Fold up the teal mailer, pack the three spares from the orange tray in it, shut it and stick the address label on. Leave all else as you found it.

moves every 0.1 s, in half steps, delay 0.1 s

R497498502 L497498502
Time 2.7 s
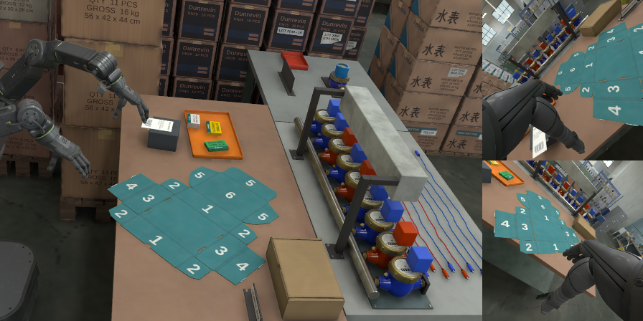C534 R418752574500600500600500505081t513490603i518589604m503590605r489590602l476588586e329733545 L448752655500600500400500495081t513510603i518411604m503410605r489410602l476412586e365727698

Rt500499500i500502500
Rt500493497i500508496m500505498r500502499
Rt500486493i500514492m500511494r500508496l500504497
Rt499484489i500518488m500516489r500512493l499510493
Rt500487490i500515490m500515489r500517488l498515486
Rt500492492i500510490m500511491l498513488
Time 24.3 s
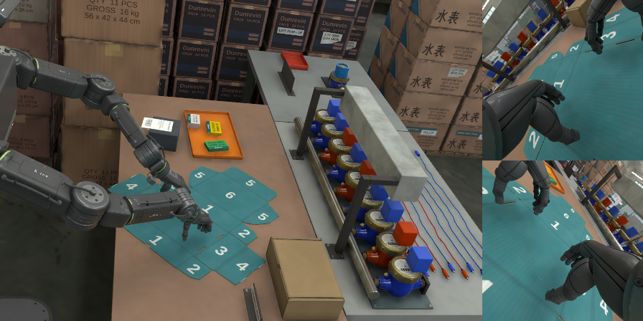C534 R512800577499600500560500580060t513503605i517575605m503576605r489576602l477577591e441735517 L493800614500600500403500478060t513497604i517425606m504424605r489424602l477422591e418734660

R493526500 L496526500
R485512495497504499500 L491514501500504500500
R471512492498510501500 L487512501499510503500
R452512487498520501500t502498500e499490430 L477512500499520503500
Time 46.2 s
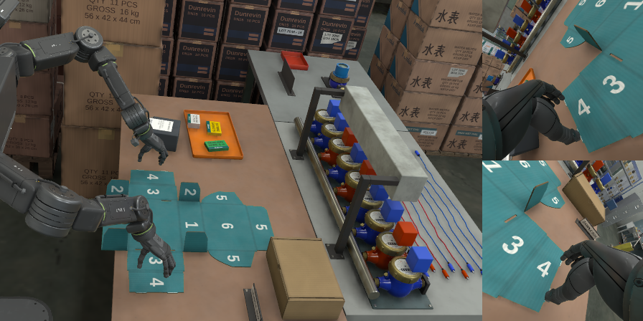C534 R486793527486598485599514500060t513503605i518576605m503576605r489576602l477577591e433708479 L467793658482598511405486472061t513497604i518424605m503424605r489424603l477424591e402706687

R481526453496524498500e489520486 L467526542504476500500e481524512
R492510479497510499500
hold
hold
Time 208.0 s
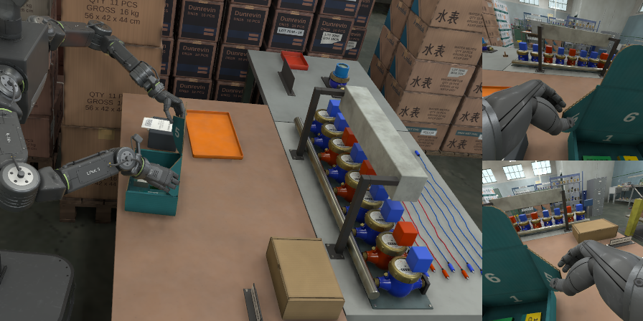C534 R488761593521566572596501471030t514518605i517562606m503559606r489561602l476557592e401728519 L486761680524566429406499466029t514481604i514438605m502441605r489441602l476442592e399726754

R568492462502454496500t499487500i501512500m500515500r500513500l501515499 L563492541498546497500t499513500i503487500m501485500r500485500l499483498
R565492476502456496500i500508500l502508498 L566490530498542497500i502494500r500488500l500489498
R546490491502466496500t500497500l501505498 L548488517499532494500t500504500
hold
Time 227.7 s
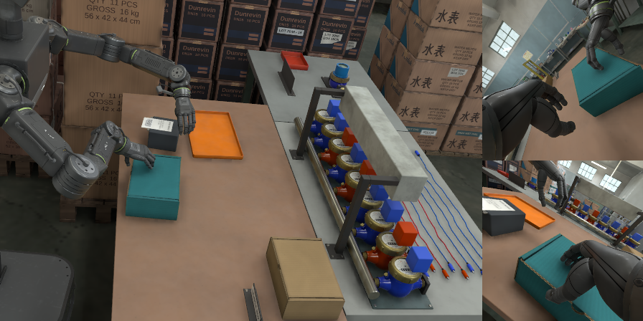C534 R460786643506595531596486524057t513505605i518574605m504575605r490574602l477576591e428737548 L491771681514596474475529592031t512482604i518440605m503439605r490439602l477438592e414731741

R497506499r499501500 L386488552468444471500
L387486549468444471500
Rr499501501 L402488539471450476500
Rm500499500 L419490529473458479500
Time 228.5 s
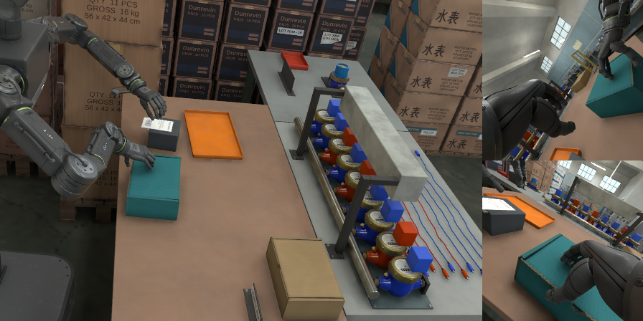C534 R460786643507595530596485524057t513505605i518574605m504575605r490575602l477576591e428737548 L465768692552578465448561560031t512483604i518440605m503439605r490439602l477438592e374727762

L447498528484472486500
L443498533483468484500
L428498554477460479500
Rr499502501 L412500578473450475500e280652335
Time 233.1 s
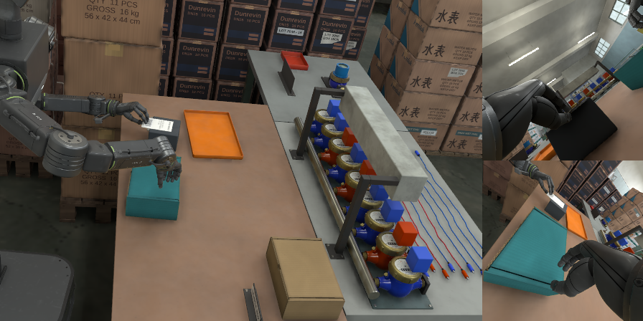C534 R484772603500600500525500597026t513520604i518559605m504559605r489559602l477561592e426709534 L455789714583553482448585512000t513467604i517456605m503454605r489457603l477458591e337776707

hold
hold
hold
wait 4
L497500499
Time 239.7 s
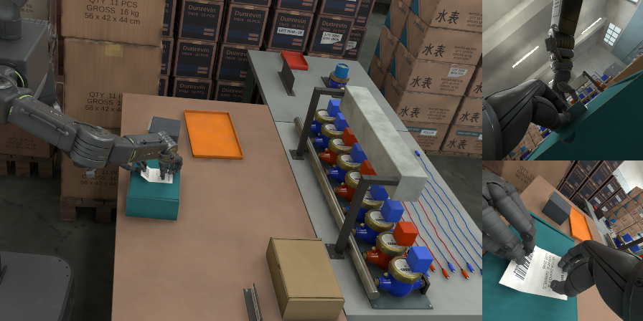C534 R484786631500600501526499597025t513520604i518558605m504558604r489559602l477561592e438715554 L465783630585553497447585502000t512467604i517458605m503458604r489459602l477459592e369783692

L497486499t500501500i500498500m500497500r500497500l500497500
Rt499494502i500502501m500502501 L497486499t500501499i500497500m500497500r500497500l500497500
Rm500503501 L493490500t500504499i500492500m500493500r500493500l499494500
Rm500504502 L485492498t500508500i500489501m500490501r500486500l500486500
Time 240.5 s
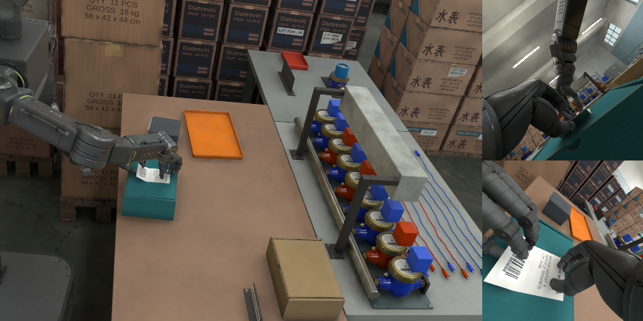C534 R483785631500600501526499597024t515521604i518557605m503557605r489559602l477561592e438715553 L461781630585553497447585502026t512483604i517445606m503444605r489443602l477443592e367783692

R465478496i500504501e493470481 L443478537503510512500i500499500
R441482496t499501500i500501500e491466475 L462476561505514520500t500498500e467490572
R441506499t500503500i500499500m500499499 L486476591508522528500t500498500e495482606
R458528500t501503500i500498500m501498499 L503476611509526534500e526474637
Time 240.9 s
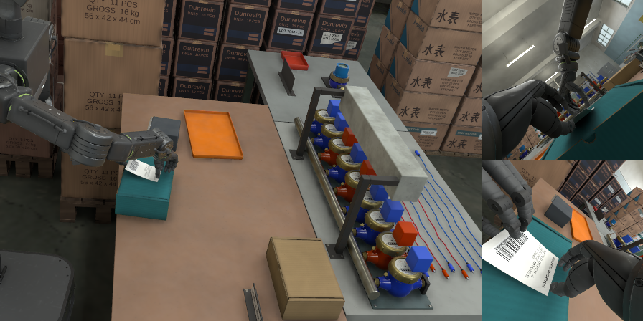C534 R478783631500600500526500597031t512517605i518561606m503561606r489559602l477561592e437712551 L453778635580559494441580506025t513481604i518444605m503443605r489443602l477441592e359781698

R478530502 L515472623510530539500t500498501e552450665
L517474623511532540500e567426673
R493510497 L514476602508526532500
R493504497 L507482573506520525500t499499500
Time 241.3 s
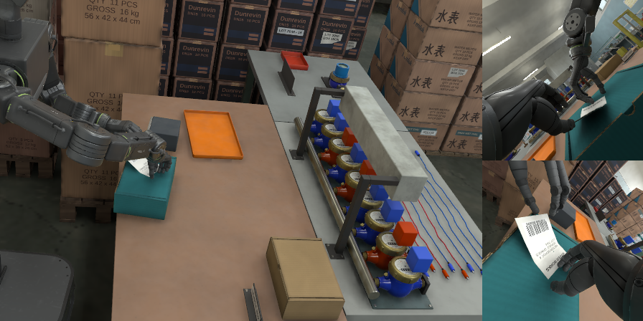C534 R475786631500600501526499597027t512519605i518558605m504559605r489559602l477561592e436711550 L455775654565574486428567520023t513479605i518444606m503443605r489443602l477441592e365776721

R493498497t501501500 L507488550504514518500t500499500e542440582
R493492497 L504488530502514515500e563424583
R493486497 L503490528503512512500e595382601
R494482499i500500499 L502490527503512512500e622342606
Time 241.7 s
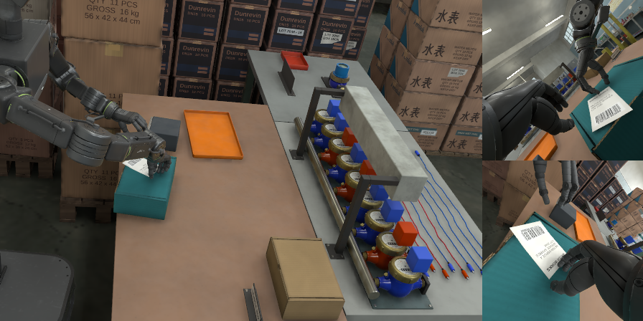C534 R474785631500600500526500597026t513520605i518559606m504559605r489559602l477561592e436711549 L456773661556581482424559529023t513478605i518444606m503443605r489443602l477441592e372765738

R493480500 L504494540504508514500e625308597
R487486498 L504496545504506514500e613300573
R480490498 L506496552504504514500e592302549
R473496498 L507496550504504514500e573318528
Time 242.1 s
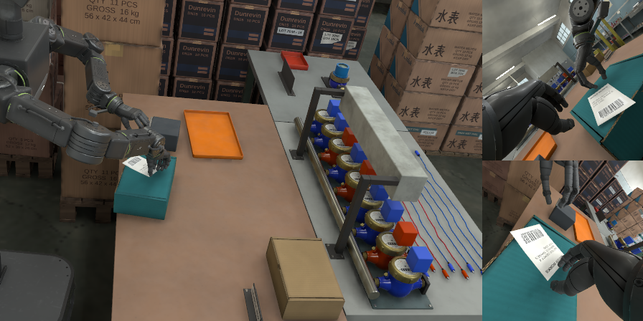C534 R473783631500600500526500597026t513520605i518559605m504559605r489559602l477561592e436709548 L456772665550585481423553534022t513478605i518444606m503443605r489443602l477441592e391740752

R470498497 L507494550504506514500e554336511
R470498497 L508494547504506514500e537360503
R470498497 L508492547506506513500
R470498497 L507492542506506513500e511400495
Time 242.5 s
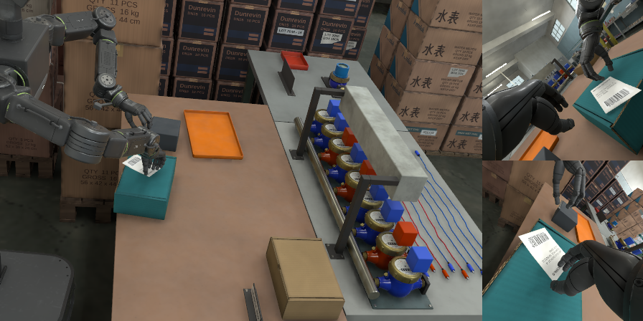C534 R469782630500600500526500597026t513520605i518559605m504559605r489559602l477561592e435708547 L457772672543588480420548537022t513478605i518444606m503443605r489443602l477441592e401714756

R473512498 L504492533505506511500e507422493
R478530499 L501494521e507446493
R486538499
hold
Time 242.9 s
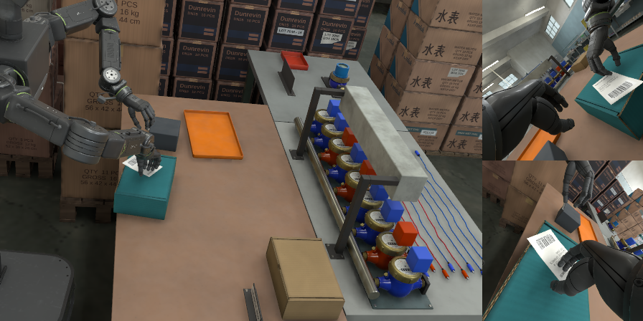C534 R465785630500600500526500597026t513520605i518559605m504559605r489559602l477561592e435707546 L458771677538590481419543541022t513478605i518444606m503443605r489443602l477441592e401701756

R494514499
L500500500
Ri500500501m500501501
hold
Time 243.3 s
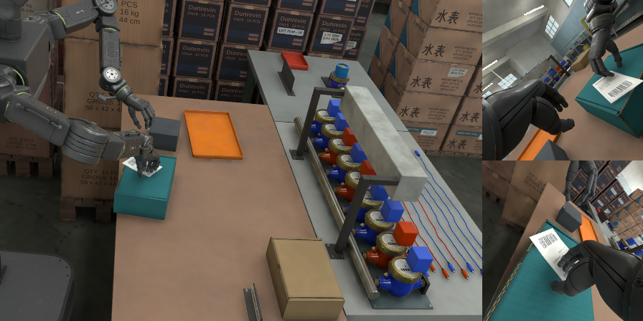C534 R465786630500600500526500597026t512520605i518559605m504558605r489559602l477561592e435708547 L458771678538591481419542541022t513478605i518444606m503443605r489443602l477441592e402700756

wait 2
L499498498
L500498496
hold
Rm499502501
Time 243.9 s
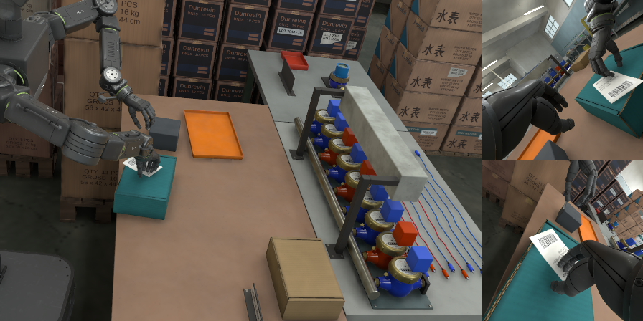C534 R465786630500600501526499597026t512520605i517558605m504558605r489559602l477561592e435709546 L458771678538591481419542541022t513478605i518444606m503443605r489443602l477441592e402700755

Rt501501499
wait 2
Rm500503502
R497504495t500496501i501505501m500507502r500504500l500504500 Lt500503500i500497500m500497501r500497500l500497500
R497474488498504501500t500490501i501512500m500514501r500509500l500509500 Lt500509500i500491500m500491501r500491500l500492500
R500444477498508501500t500485501i502520500m500520501r500512500l500514500 Lt500514500i500486500m500486500r500489500l500486500
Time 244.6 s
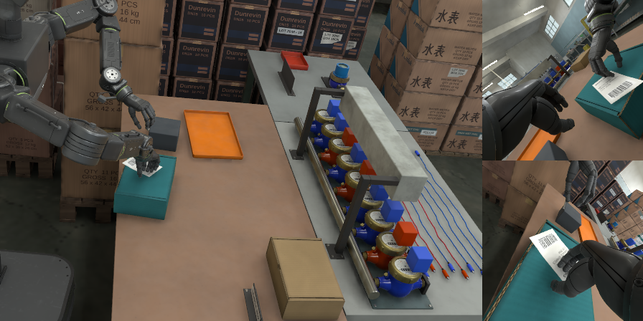C534 R465786630500600501526499597026t513520604i517558605m503558605r489560602l477562592e435709546 L458771677538591481419542541024t513479605i518443606m503443605r489442602l477441592e402700755

R505430455497518499500t500483500i501522499m501524499r500514500l500515498e473454456 Lt500517500i500483500m500485500r500487500l501487500
R505438429497528499500t500486500i500512500m501513499r500514500l500510497e460458443 Lt500516500i500484500m500485500r500485500l501488498
R508462399500540500500i499503499m500504499r500509500l500505498e443472427 Lm500490500r500488500
R510484376500548500500i499499500m500498500e429490415 Ll500495498
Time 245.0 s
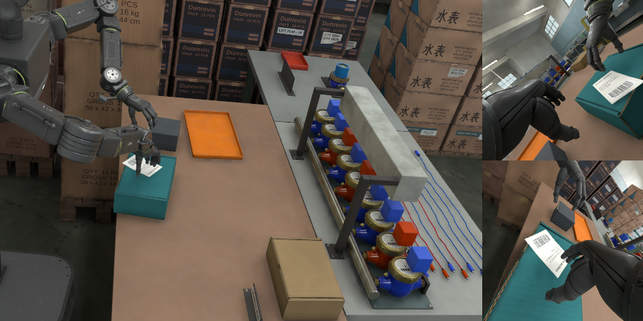C534 R466778625500600500533500594068t513502605i519582605m504583605r489577602l477579590e431703540 L458771677537591481419542541060t513497605i518424606m503425606r489426603l477424591e402700755

R513494365500552500500e421500415
R514500360500554500500e417506419 Le503500498
R514504360500556500500e414510426
R514504360500556500500e416514437
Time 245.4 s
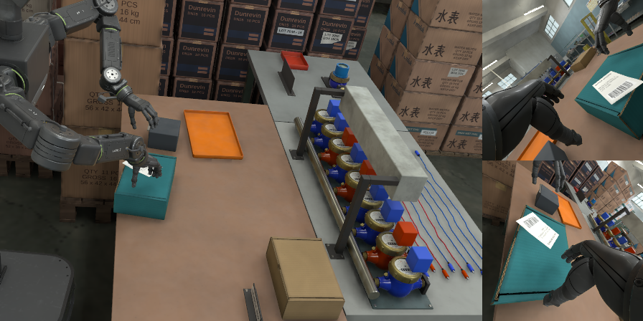C534 R468776605500600500557500582071t513498605i518581605m504581605r489581602l477580590e419702527 L458770677537591481419542541070t513502605i518419606m503420606r489419602l477419589e402699755

R514504360500556500500e415512442
R512502368498552501500
R507502404498538501500
hold
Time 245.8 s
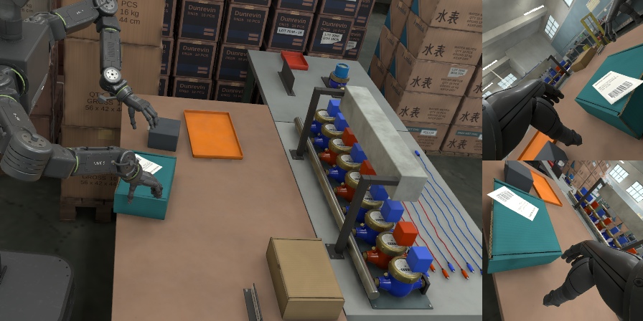C534 R470776583500600501578499562071t513498605i518581605m504581605r489581602l477580590e406704517 L458771677537591481419542541070t513502605i518419606m503420606r489419602l477419589e402700755

R501500478
hold
hold
hold
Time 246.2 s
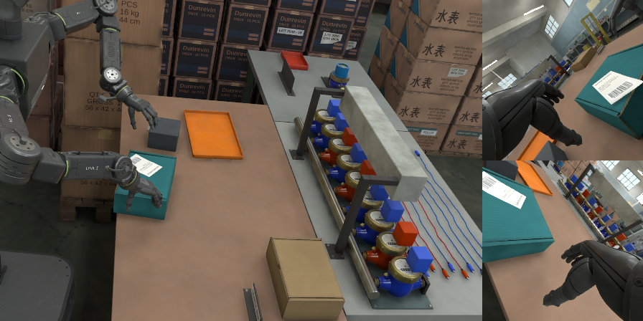C534 R471777577500600500584500554071t513498605i518581605m504581605r489581602l477580590e402705515 L458771677537591481419542541070t513502605i518419606m503420606r489419602l477419589e402700755

hold
hold
L497500502
hold
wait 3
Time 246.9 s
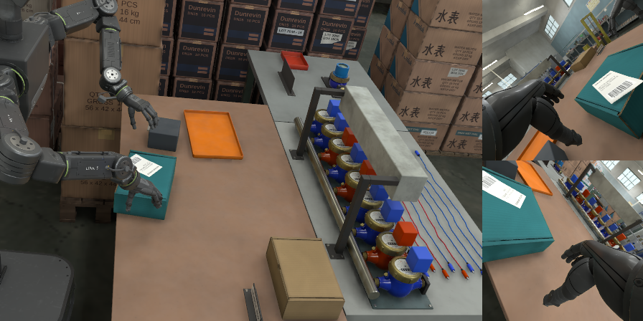C534 R471777576500600500584500554071t513498605i518581605m504581605r489581602l477580590e402705515 L458771677537591481419542541070t513502605i518419606m503420606r489419602l477419589e402700755

Re499508498
Re493526497 Le500504500
Re488538496
Re485544495
R498500501e486548497
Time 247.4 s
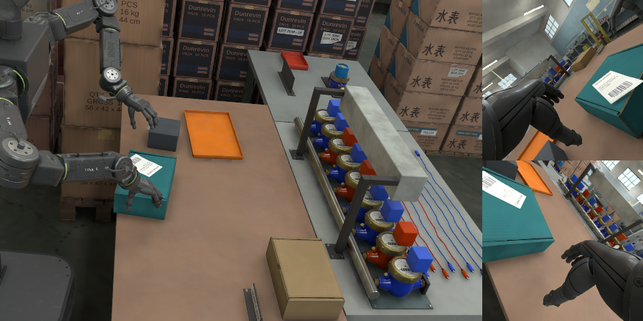C534 R471777577500600500584500555071t513498605i518581605m504581605r489581602l477580590e401708515 L458771677537591481419542541070t513502605i518419606m503420606r489419602l477419589e402700756

Re485552498
Re486550499
Re484552501
R497498499e485550502
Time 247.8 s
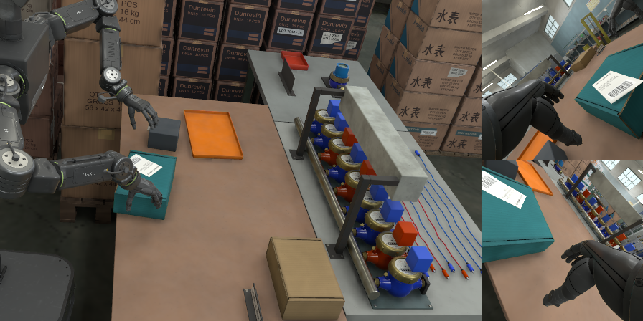C534 R471777577500600500584500555071t513498605i518581605m504581605r489581602l477580590e398715514 L458771677537591481419542541070t513502605i518419606m503420606r489419602l477419589e402700755

Re483552503
Re485554507
Re485560509
Re483568515
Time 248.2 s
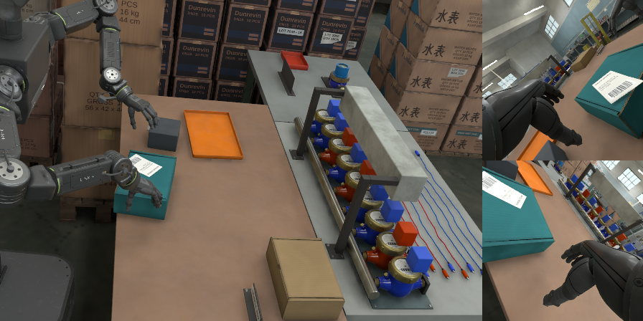C534 R471777577500600500584500555071t513498605i518581605m504581605r489581602l477580590e396723515 L458771677537591481419542541070t513502605i518419606m503420606r489419602l477419589e402700755

R494500509501502497500e483570518 Lt500498500i500502500m500503500r500502500l500503501
R477500542504512491500e482570520 Lt500492500i500507500m500508500r500508500l500508502
R458502580506524482500 Lt500490500i500510500m500511500r500511500l500510502
R442502611509532476500 Lt500490500i500510500m500512500r500511500l500511501
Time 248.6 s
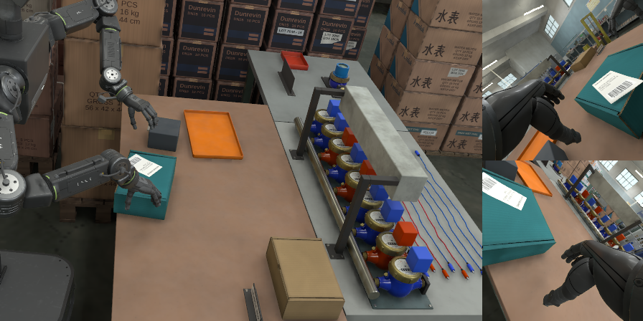C534 R470777580502600501585498552071t513498605i518581605m504581605r489581602l477580590e393733517 L458771677537591481419542541060t513497605i518424606m503425606r489425602l477425591e402700755

R435500627509538473500 Lt500491500i500510500m500512500r500512500l500512500
R434498633511538472500 Lt500491500i500510500r500511500l500505500
R436498629514538473500 Lt500491500i500505500m500506500r500506500l500505500
R447502615513536475500 Lt500497500i500506500m500504500r500503500
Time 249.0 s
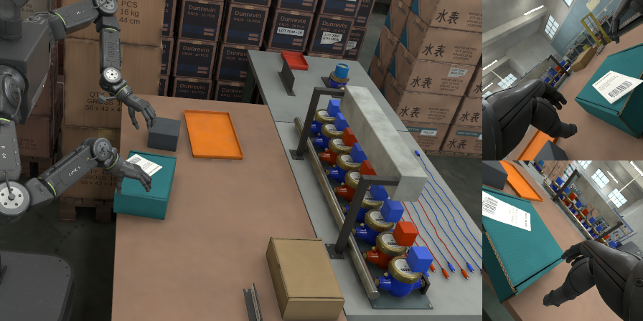C534 R460778599515599503592484535071t513498605i518581605m504581605r489581602l477580590e392747524 L458771677537591481419542541036t513486605i518437606m503438606r489439603l477436592e402700755

R455506606510532478500e453642642 Lt500496500
R466518587507530484500e413648671 L497498499t500496499i500504499m500502499
R478534568503530489500e397626672 Lt500497500i500501500m500500499
R493544549501528494500e411586645 Lt500499500
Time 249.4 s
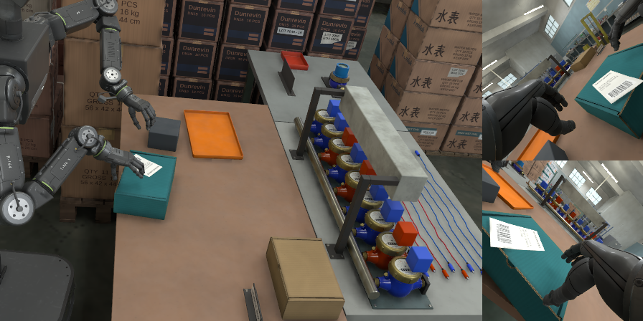C534 R454779616527596505594472518071t513498605i518581605m504581605r489581602l477580590e387768543 L458771677537591481419542541026t513480605i518442605m503442605r489440603l477439592e402700755

R507546534500524496500e436552613 Lm500499500
R520538521499514498500e465530576 L491502475495500489500e510532496
R529524508499502498500e493512537 L477506432488498470500e527586483
R532512499500492500500e514502508 L461510390479496452500e545642463
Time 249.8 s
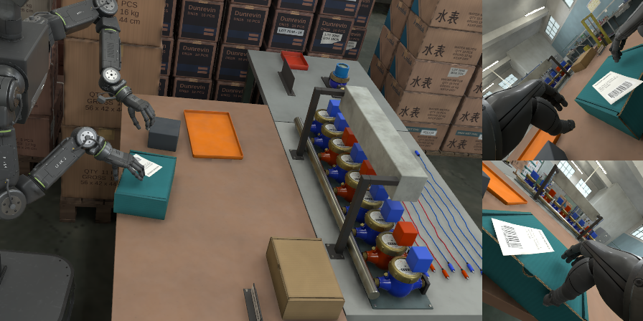C534 R456786621529596502595471506071t513498605i518581605m504581605r489581602l477580590e376779563 L457771676540590480420544540027t513480605i518441606m503441605r489440603l477439592e402700755

R535504495500488500500e526494489 L452510365473494441500e549682439
R538502493500486500500t500502500e532492483 L447510354468494437500e537706416
R540500492500486500500t500503500 L445510350465492435500e516716396
R540500492499484498500t500504500 L451508375468492444500e496684402
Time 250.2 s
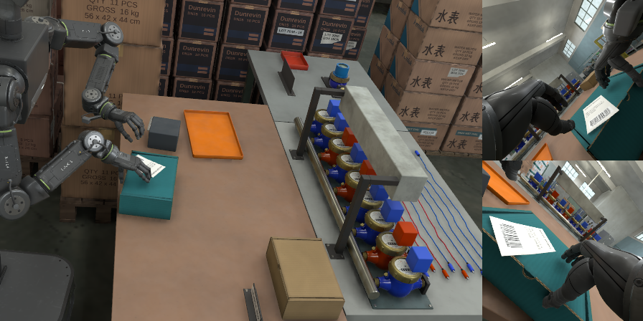C534 R461787621529596504595471512073t513495604i518581605m504581605r489581602l477580590e378779564 L452772656564571471436570532027t513480605i518441606m503441605r489441603l477439592e410723748

R538498493501484497500t500505500 L466504418e487622430
R529496482501486497500
R514496461 L491500485495500491500
R500496443t499503501
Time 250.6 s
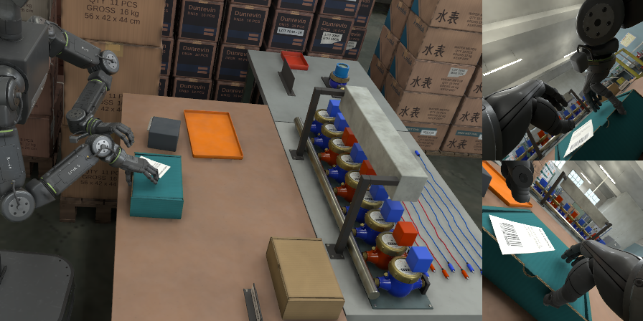C534 R467787619529596506594471520070t513499604i518581605m504581605r489581602l477580590e383777560 L447773643577554467451584522027t513480605i518441606m503441605r489441603l477439592e409746736

R491496428
R489496436t499500501
R490496457t500498500
hold
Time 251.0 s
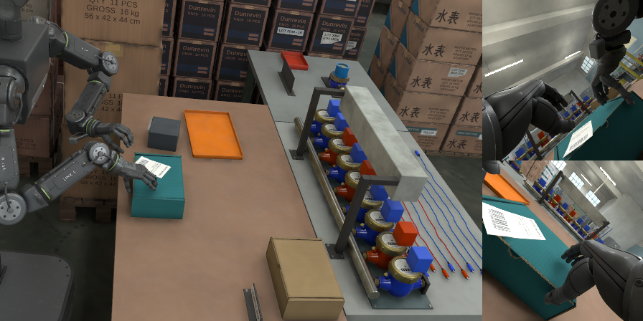C534 R466786609529595506593470521069t512500605i518581605m504581605r489581602l477580590e381774552 L447773643578553466452585521027t513480605i518441606m503441605r489441603l477439592e409747735

hold
hold
hold
hold
hold
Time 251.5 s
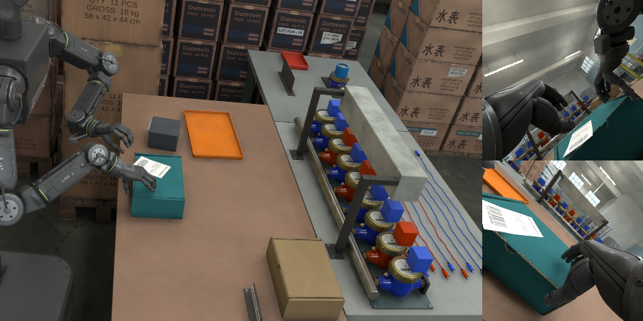C534 R466786608529596506593470521070t512498605i518581605m504581605r489581602l477580590e380773549 L447773643578553466452585521027t513480605i518441606m503441605r489441603l477439592e409747735

hold
R499500498
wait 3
R497500499
hold
hold
R500502507 L504518495e491514494
R504506514 L510536489e484530489
